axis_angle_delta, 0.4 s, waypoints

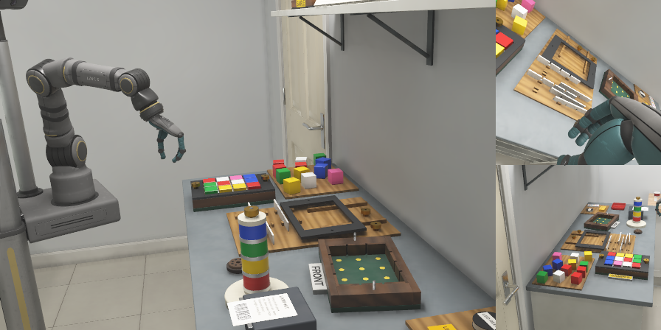R 259 -389 1141, -13 13 -98, 72 -67 -18, 22, tips 13 21 105, 18 55 106, 3 56 105. Base. Camera -201 -1662 1493, 46 84 -28, 87 -50 -7

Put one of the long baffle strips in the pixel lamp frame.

position: 11.4 -2.8 -7.0; rotation: -0.36 -0.38 0.85 8.8; gripper: 0.5; thumb: 0.1 1.5 -0.4; index: 0.0 -1.1 -0.3; middle: 0.0 -0.6 -0.2
base: 0.0 0.0 0.0
